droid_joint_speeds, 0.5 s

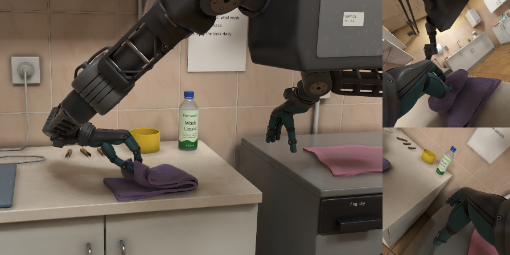R joints -1 55 -46 138 -1 -78 71, 346 -190 97, 2 0 -100, 100 -9 1, 95, tips 15 -8 124, 21 102 125, 4 102 125, -12 103 121. L joints 43 25 -48 38 110 -110 -123, 452 209 50, -34 -45 -82, 49 66 -57, 0, tips 26 -47 121, 20 -65 126, 4 -45 125, -13 -48 121. Torso joints 476. Base. Camera -762 771 463, 83 -50 -22, -51 -86 3

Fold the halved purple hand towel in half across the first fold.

[0.00, 0.00, 0.00, 0.00, 0.00, 0.00, 0.00, 0.00, 0.000, 0.000, 0.000, 0.000, 0.000, 0.000, 0.000, 0.000, 0.000, 0.000, 0.000, 0.000, 0.01, -0.01, 0.00, -0.05, -0.01, -0.01, -0.03, 1.00, 0.000, 0.000, 0.000, 0.000, 0.000, 0.000, 0.000, 0.000, 0.000, 0.000, 0.000, 0.000, 0.000, 0.000, 0.000, 0.000]
